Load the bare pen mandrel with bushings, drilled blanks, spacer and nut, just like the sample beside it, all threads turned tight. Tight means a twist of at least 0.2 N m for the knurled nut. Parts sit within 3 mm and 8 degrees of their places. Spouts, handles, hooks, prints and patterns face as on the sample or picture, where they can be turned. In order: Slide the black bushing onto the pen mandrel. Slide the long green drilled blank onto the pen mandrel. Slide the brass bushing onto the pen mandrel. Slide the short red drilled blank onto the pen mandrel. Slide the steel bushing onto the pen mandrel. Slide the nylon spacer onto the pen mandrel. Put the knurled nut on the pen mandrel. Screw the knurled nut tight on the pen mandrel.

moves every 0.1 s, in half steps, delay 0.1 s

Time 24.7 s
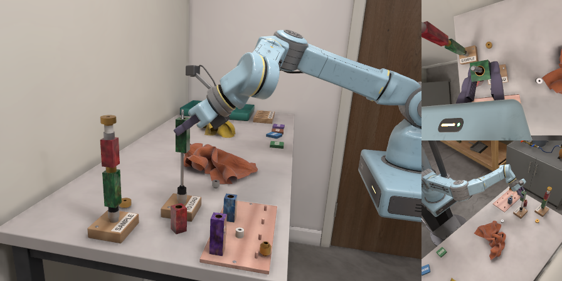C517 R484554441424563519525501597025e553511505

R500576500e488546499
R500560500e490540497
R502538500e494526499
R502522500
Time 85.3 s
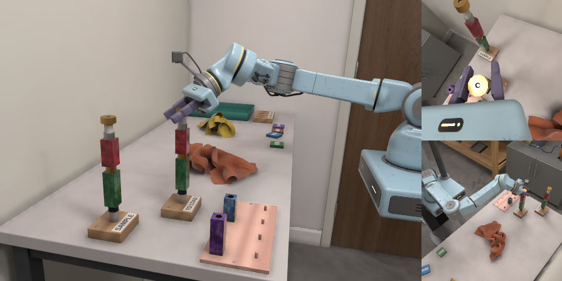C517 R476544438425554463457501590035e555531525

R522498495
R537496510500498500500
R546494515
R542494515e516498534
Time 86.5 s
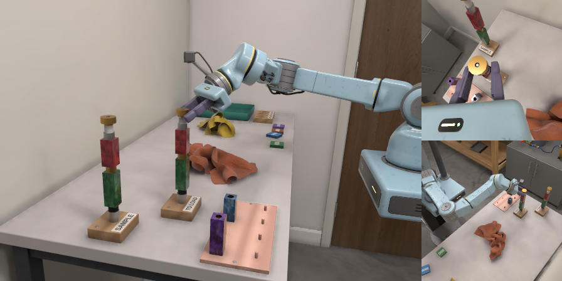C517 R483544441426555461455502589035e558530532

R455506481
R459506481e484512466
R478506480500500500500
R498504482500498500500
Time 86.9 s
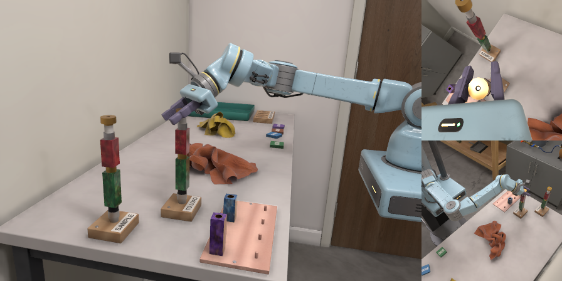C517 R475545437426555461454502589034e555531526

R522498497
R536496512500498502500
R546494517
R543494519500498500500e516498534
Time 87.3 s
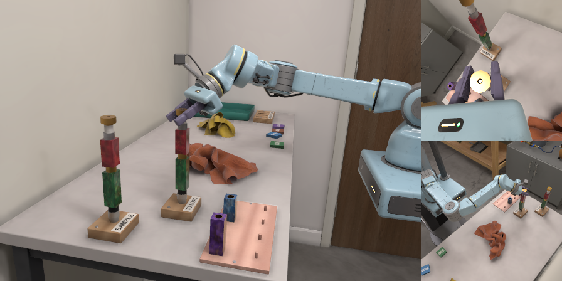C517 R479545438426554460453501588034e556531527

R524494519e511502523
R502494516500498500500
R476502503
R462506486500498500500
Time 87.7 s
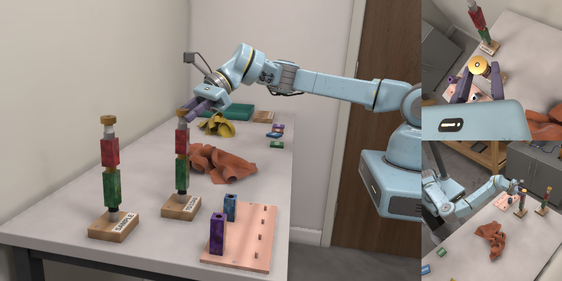C517 R482544441427554459452501587034e558531532

R457506479
R459506481
R477504479500500500500e487508471
R498502482e492504483
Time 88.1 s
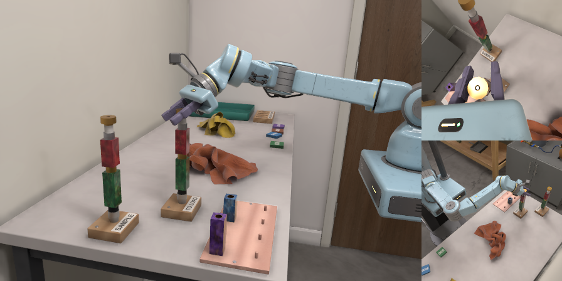C517 R475545437427554458451501587034e555531526

R522500497500498500500e503500508
R536496514e514498531
R545494521500498500500e516498536
R543496519
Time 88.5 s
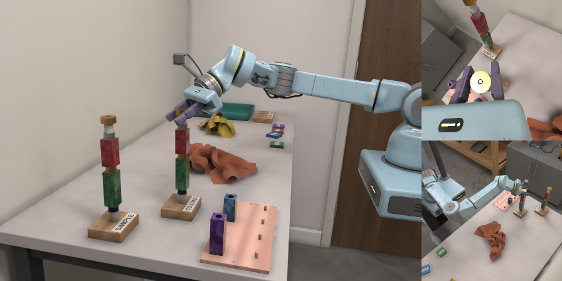C517 R479545438428554457450501586034e556532527

R529496511
R516498502
hold
hold
R501498506
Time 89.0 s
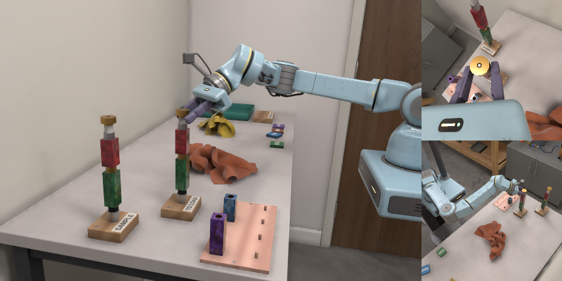C517 R483545440428554457450501586034e558531532

R493498511
R478500503
R466504486
R457506479
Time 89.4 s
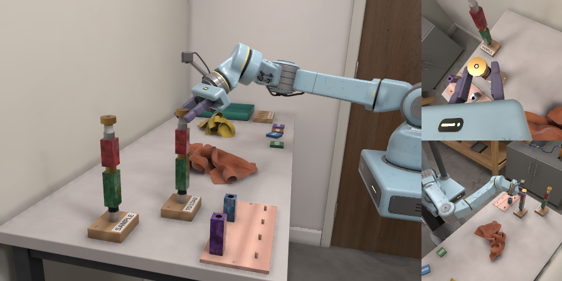C517 R482544441428554457449501586034e558531532

R459506479e481512462
R478504480
R500502484
R522498497
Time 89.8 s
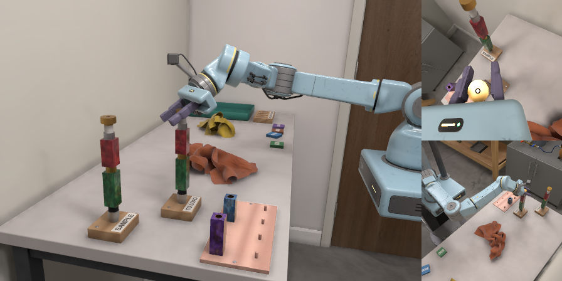C517 R475545436428554457449501586034e555533525

R534496514
R545494521
R545494519
R529496511e511500521
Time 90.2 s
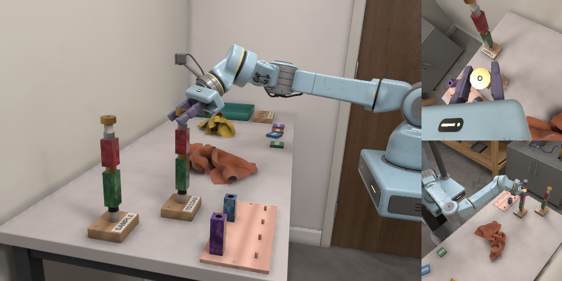C517 R480545438428554457449501586034e557531530

hold
hold
hold
R504498500
R500496502500498498500
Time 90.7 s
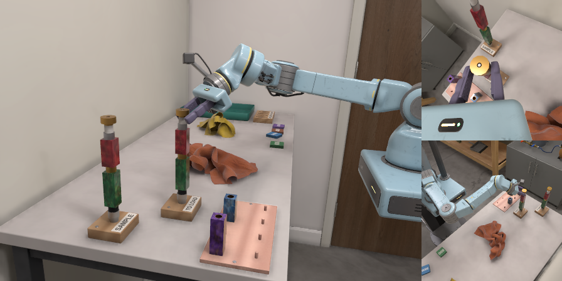C517 R483545440428554457450501586034e558531532

R494488499503498494500
R487480493505500491500
R489486491
R496496498502500498500
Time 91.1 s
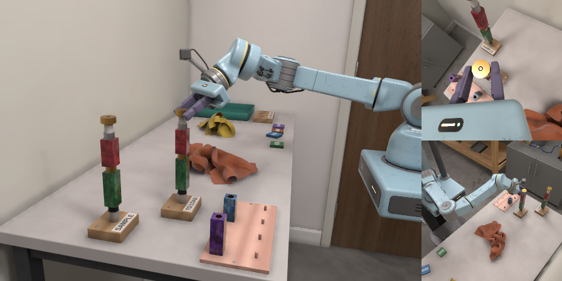C517 R482542439430558458449501586034e558527530

R500500500
hold
R500500500500500500467
hold
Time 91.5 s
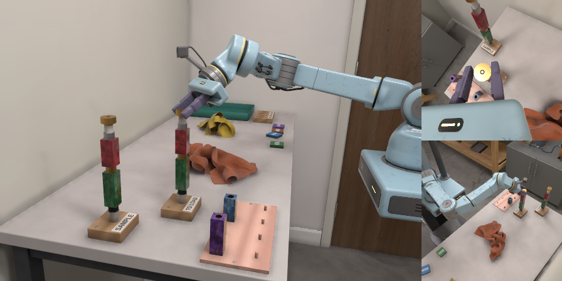C517 R481542439431559458449501586034e557526529

hold
hold
hold
hold
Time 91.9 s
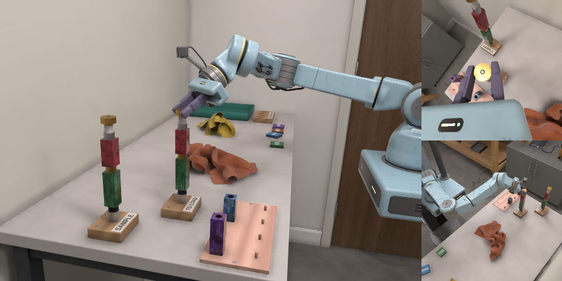C517 R481542439431559458449501586029e557526529

R500500500500502500500
R500500502500510500500
R500500502500520500500e497488488
R502500504500530500500
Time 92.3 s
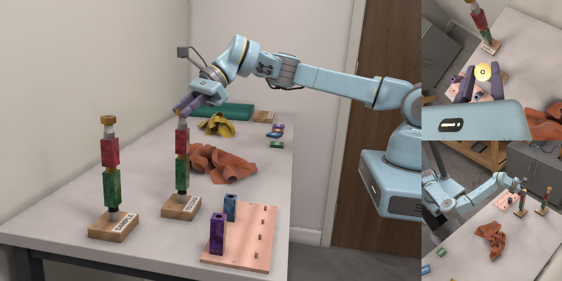C517 R482542439429559461452501588028e557525529

R502500504500536500500
R502500504500538500500
R503500506500540500500e494466464
R504500504500542500500
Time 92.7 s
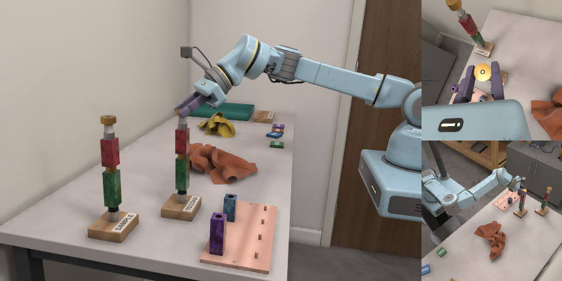C517 R482542440422559479474501597029e557520525

R504500504500540500500
R504500504500536500500
R504500504500532500500e496476462
R502500504500522500500
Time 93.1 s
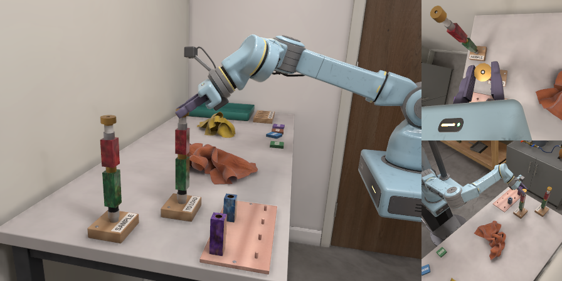C517 R483542441419559499499501600028e556513517

hold
hold
R500500502500504500500
R500500502500502500515
hold
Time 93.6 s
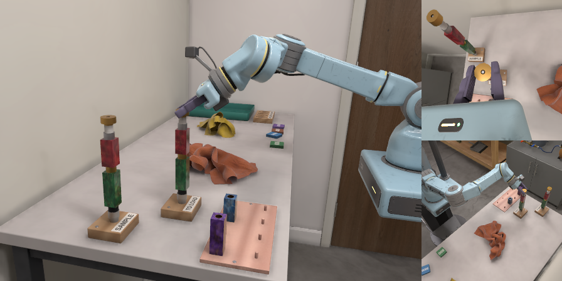C517 R483542441419559502503501600028e555512515

R500500500
hold
R502500500
R508494503
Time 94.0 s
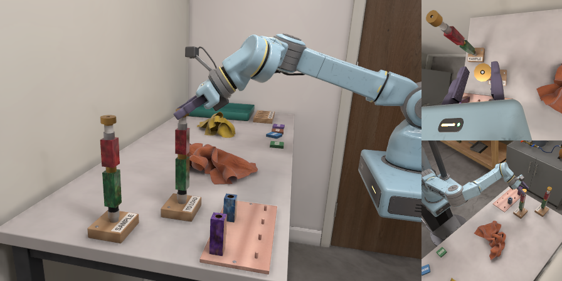C517 R483542441419559503504501600043e555512514

R519486506
R537472506
R553460502e520458512
R562454499e523450509
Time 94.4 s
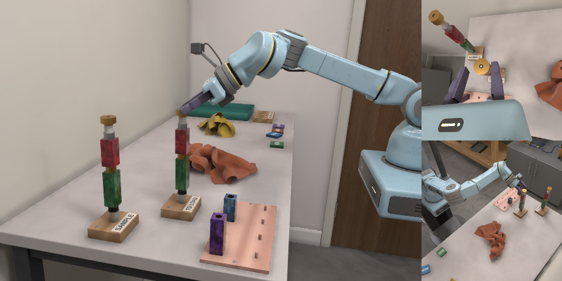C517 R487539442419559503504501600043e557507516

R562456499e527446507
R546466499e523458503
R528480499e514474500
R512492499e506488499
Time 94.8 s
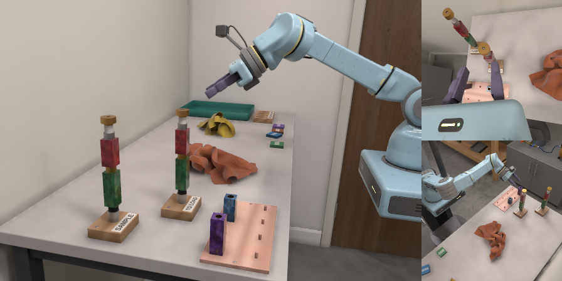C517 R500530441419559503504501600043e563497518

hold
hold
hold
R500500500
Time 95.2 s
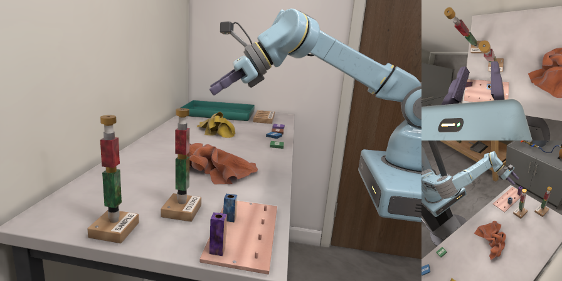C517 R501529441419559503504501600043e563496518

hold
hold
hold
hold
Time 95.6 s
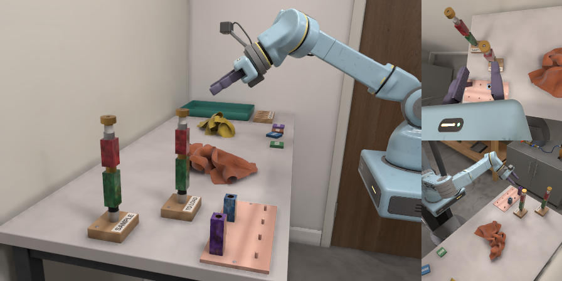C517 R501529441419559503504501600043e563496518

hold
hold
hold
hold
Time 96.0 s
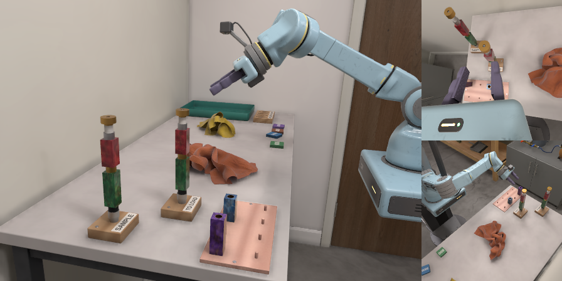C517 R501529441419559503504501600043e563496518

done
